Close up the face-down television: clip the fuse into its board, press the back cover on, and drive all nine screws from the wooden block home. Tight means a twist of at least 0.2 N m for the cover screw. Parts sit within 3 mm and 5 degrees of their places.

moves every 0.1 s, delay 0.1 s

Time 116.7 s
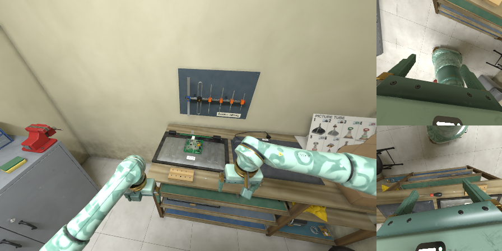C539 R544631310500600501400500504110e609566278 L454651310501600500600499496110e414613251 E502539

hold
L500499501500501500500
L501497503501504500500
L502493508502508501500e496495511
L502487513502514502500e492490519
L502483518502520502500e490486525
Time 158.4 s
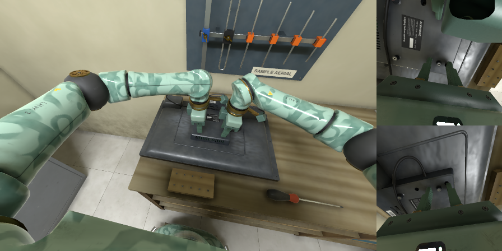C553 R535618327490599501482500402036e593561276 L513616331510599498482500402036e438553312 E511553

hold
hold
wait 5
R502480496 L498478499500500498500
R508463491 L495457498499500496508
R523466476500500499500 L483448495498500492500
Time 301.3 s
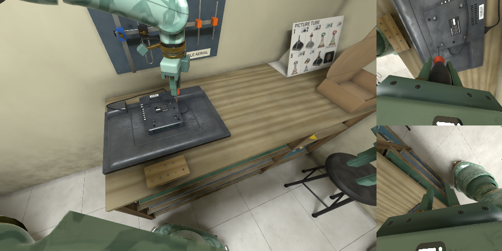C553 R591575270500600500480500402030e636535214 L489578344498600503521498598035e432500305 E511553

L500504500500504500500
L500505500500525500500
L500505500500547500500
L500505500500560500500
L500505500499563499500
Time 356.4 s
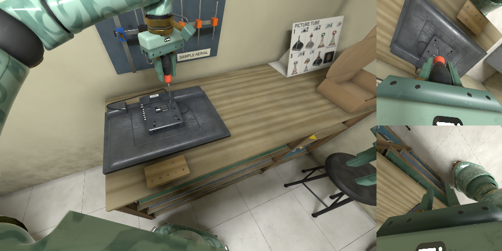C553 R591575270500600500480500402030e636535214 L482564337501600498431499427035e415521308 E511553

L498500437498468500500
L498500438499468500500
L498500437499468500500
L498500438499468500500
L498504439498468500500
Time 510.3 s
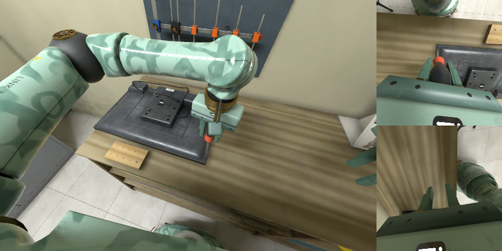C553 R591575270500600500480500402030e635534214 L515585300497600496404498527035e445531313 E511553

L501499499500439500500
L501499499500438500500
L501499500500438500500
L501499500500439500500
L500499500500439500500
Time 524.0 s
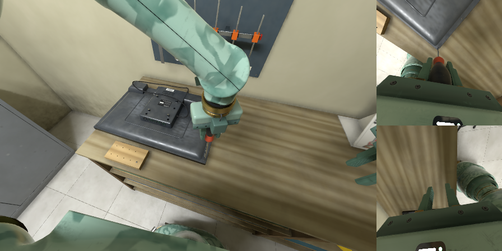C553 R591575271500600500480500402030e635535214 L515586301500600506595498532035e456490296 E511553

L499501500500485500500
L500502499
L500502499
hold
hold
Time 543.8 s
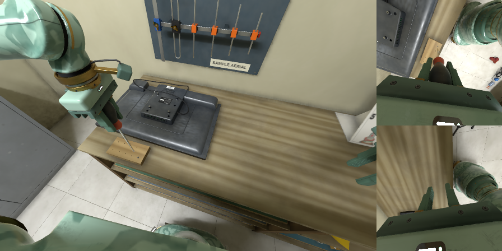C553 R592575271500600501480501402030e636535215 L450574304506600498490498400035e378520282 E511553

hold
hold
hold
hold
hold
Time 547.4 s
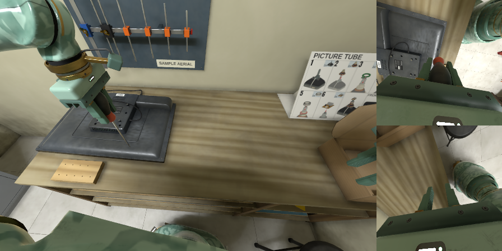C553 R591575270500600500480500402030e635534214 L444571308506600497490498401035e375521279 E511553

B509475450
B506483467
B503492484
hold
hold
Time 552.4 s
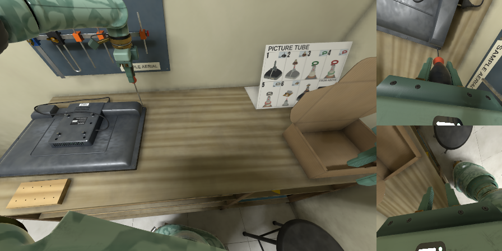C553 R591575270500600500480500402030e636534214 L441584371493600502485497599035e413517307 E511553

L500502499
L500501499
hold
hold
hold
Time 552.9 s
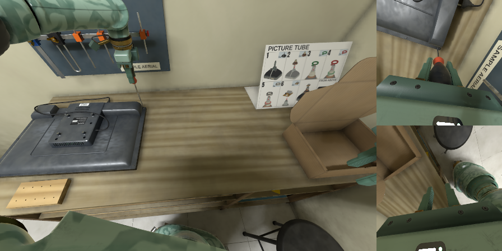C553 R591575270500600500480500402030e635534214 L441585371493600502485497599035e413517307 E511553

L499498499
L499496499
L499495500
hold
L500500499
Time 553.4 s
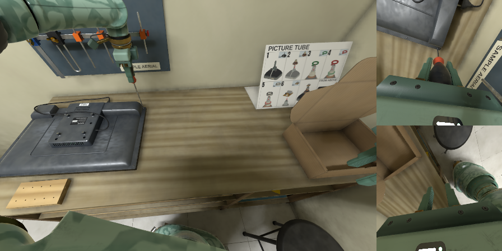C553 R591575270500600500480500402030e636534214 L441583371493600502485497599035e412517307 E511553

L500502499
L500503499
L500503500
hold
hold
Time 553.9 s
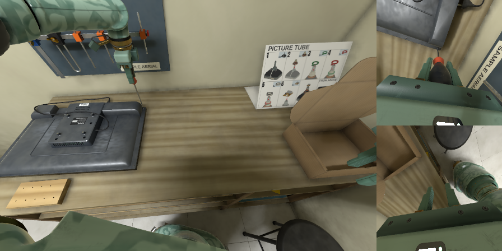C553 R591575270500600500480500402030e636534214 L441585371493600502485497599035e412518307 E511553

hold
L500502499
L500506499500504500500
L501505497502524501500
L501505496503547501500
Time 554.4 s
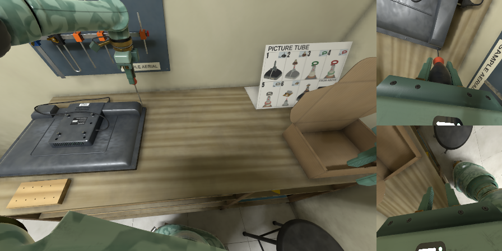C553 R591575270500600500480500402030e635534214 L441586371493600504498496600035e411518307 E511553

L500505495503559502500e478506492
L500505495502562502500
L501505495503562504500
L502506494503562505500
L502506494503562506500
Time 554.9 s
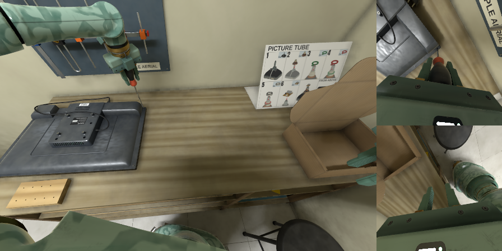C553 R591575270500600500480500402030e635534214 L442585369498599517587494549035e400522302 E511553

L501506494502562506500
L501505496500562507500e491512496
L501505498499562507500e496508498
L501505499499561508500
L500505499499562508500
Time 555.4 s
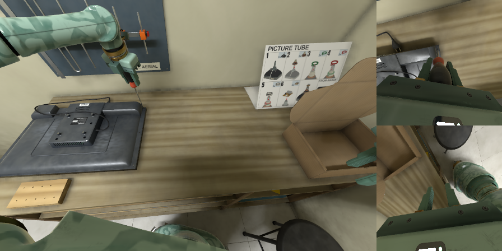C553 R591575270500600500480500402030e635534214 L443586367505598517584506446035e396528301 E511553

L500505499499562508500
L500505499499562508500
L500505498499562508500
L499505499499561507500
L498505499499562507500
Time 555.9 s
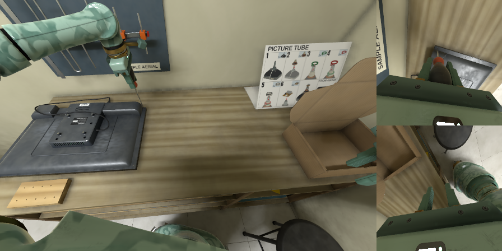C553 R591575270500600500480500402030e635534214 L443586366505599509489510401035e398533302 E511553

L498505499499562507500e506507504
L499505499499562508500e506506504
L499505499499562508500e505508503
L498505500499563508500e504510502
L498505500499563507500e503510502
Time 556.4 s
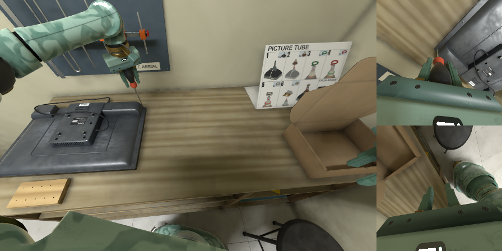C553 R591575270500600500480500402030e635534214 L442586366498600505406500465035e401535304 E511553

L498505501499562507500e502510501
L498505501499561507500
L499505501499562507500
L499505501499559507500
L499505501499538504500
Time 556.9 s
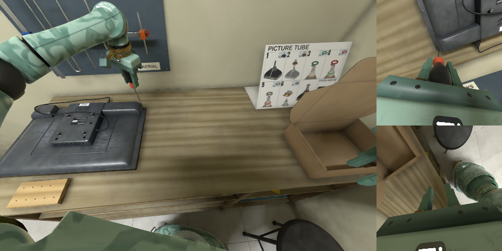C553 R591575270500600500480500402030e635534214 L442586366492599510425488565035e401540304 E511553

hold
hold
hold
L500500500
L500496499500497499500
L500496499500477497500
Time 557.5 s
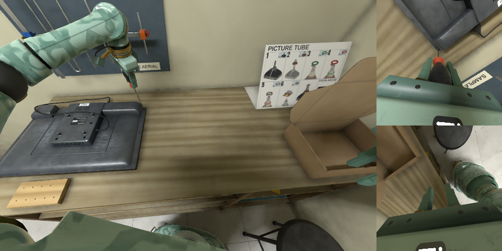C553 R591575270500600500480500402030e636534214 L442586366492599510434487574035e401540304 E511553

L501497498501455494500
L501498498501444493500
L501499499501441493500e499488499
L501499499501441493500
L501499499501440493500
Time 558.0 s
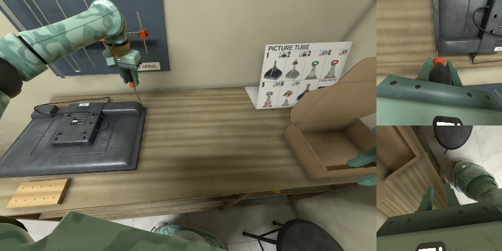C553 R591575270500600500480500402030e636534214 L442585366496600506400496499035e401535304 E511553

L501499499501440492500
L501500500501441492500
L501499500501441492500
L502499500501441493500e495491497
L501499500500441493500
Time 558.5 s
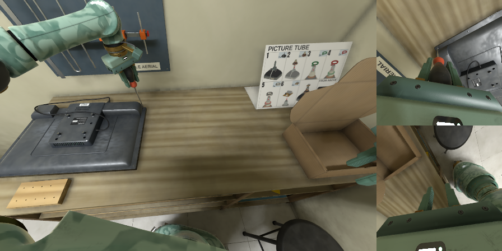C553 R591575270500600500480500402030e636534214 L443585366504600508454509412035e398532302 E511553

L501499501500441492500
L500498501501441492500
L499499501501441493500e496490496
L499499501501441493500
L500499501501441493500
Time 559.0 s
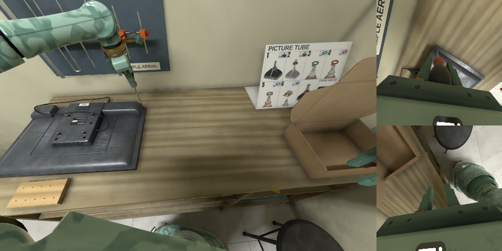C553 R592575270500600500480500402030e636534214 L443585366506599514557508418035e396528300 E511553

L499499500501441492500
L499498500501440492500
L498499500500441492500e503488500
L499499500500440492500
L498499500501440493500
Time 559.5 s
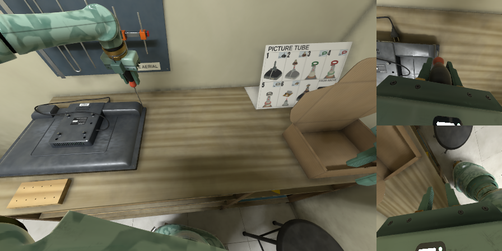C553 R591575270500600500480500402030e636534214 L442585367501598519599497510035e397523300 E511553

L499499499501440493500
L499499498501441493500
L499499498501441493500e511486503
L499499499501440493500
L499499498501444493500
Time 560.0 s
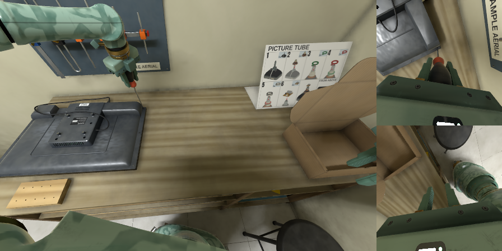C553 R592575270500600500480500402030e636534214 L442586367493598517537486592035e402517302 E511553

L499500498501465495500
L500501500501486498500
L500502500
L500502500
hold
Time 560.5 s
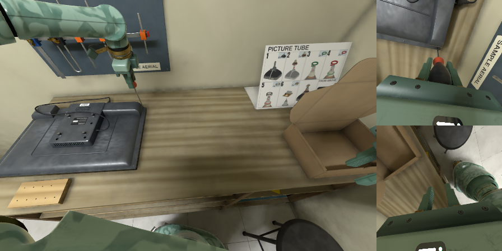C553 R592576271500600500480500402030e636534214 L442587367492599515494484599035e403516302 E511553

hold
L500503500
L500504500500504500500
L500505501499524503500
L500505502499546506500
L500505501499559507500
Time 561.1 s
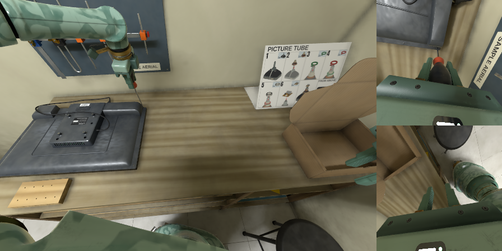C553 R592576271500600500480500402030e635534214 L442587367492598516516485598035e402518302 E511553

L500505501499562507500e489512497
L501505501499562507500
L501505501499561508500
L501505501499562508500
L501505501499562507500
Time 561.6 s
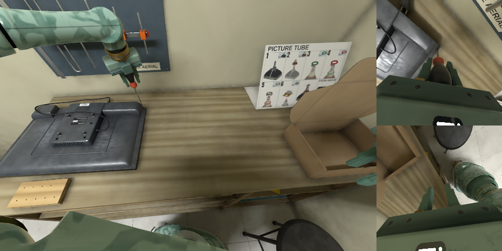C553 R591575270500600500480500402030e635534214 L443586367499598520595495531035e397523301 E511553

L501505500499562507500
L501505500499562507500e497512500
L501505499499562507500e498511500
L500505499499561507500e500510501
L500505499499561507500e501510501
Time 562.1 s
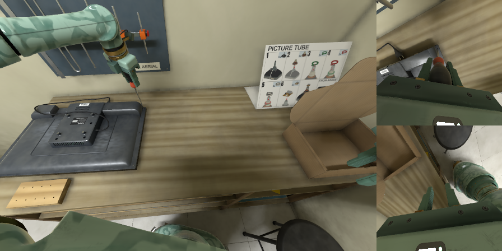C553 R591575270500600500480500402030e635534214 L443586367505599515571507430035e396528301 E511553

L500505499499562507500e503509502
L500505499499563507500
L499505499499562507500
L499505499499562507500
L498505499499561507500
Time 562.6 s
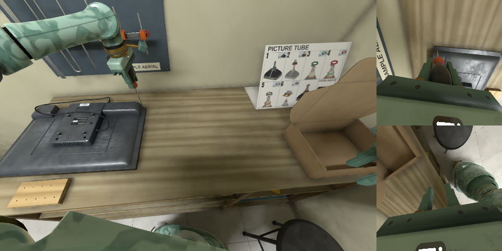C553 R591575270500600500480500402030e635534214 L443586366504600508469508405035e399533303 E511553

L498505499500562507500
L498505500499563507500e504508502
L498505500499562507500e504507503
L498505501499561507500e502509501
L498505501499562507500e501511500
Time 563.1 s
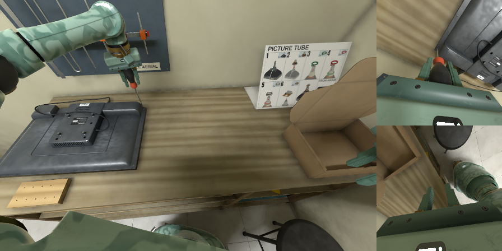C553 R591575270500600500480500402030e635534214 L442586366497600505401498483035e402536304 E511553

L498505501499562507500e500511500
L499505501499562507500e499512499
L499504501499558507500e498511498
L499500501499538504500e498506498
L499496500500512501500
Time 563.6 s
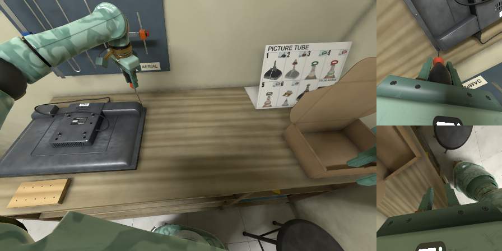C553 R591575270500600500480500402030e635534214 L442587366491599510436487576035e401540304 E511553

L500496499500480497500
L501496498501454494500
L501499498501442493500
L501499498501440493500
L501499498501439492500
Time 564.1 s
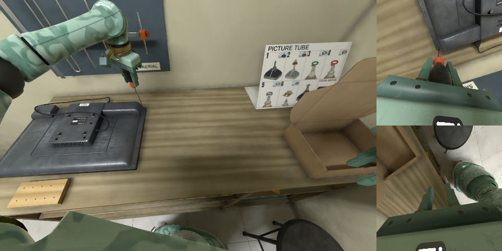C553 R591575270500600500480500402030e636534214 L442586366494600506404493528035e402537304 E511553

L502499499501439492500e496489498
L501499499501439493500
L501499500501440493500
L501499500501441492500
L501499500501440492500
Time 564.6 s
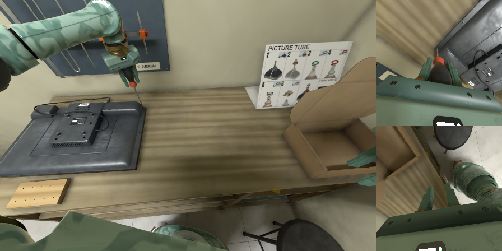C553 R591575270500600500480500402030e635534214 L443585365502600506431506428035e399532302 E511553

L501499501500439492500
L501499501500439492500e495490496
L501499501501439493500
L500499500501439493500
L499499500501440493500
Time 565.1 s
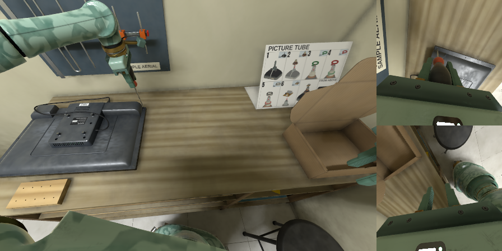C553 R591575270500600500480500402030e636534214 L443585366506599513534510406035e396528301 E511553

L499499501501440492500
L499499501501440492500e500487498
L499499501501439492500
L499498500501439492500
L498499500500440492500
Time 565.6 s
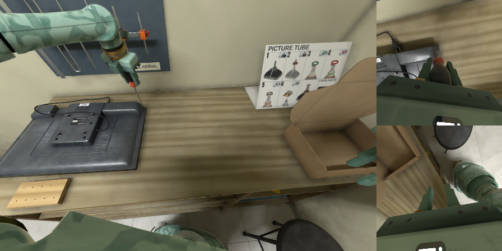C553 R591575270500600500480500402030e636534214 L443585367502598520599500487035e396523300 E511553

L498499500500440492500
L499499499501439493500
L499498499501440493500e510484502
L499499498501440493500
L498499498501439492500
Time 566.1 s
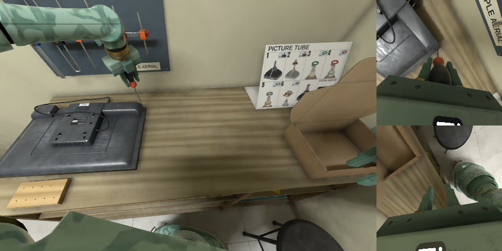C553 R591575270500600500480500402030e636534214 L442585367495598519557488581035e401516301 E511553

L499499498501443493500
L499500498501464496500
L500501500500485498500
L500502500
L500502500500500500500
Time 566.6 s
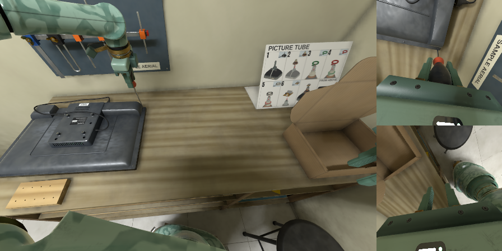C553 R591575270500600500480500402030e635534214 L442586366492599514494485599035e404513302 E511553

hold
hold
hold
L500499500
L500498499
hold
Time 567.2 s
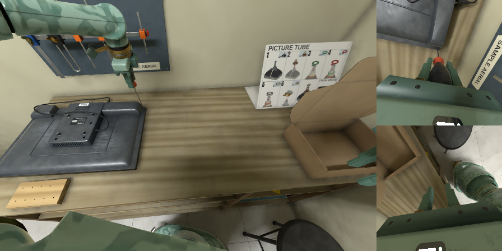C553 R591575270500600500480500402030e636534214 L442585366492599514494485599035e404513302 E511553

L499499499
L499501500
L499502500
L500501500
hold
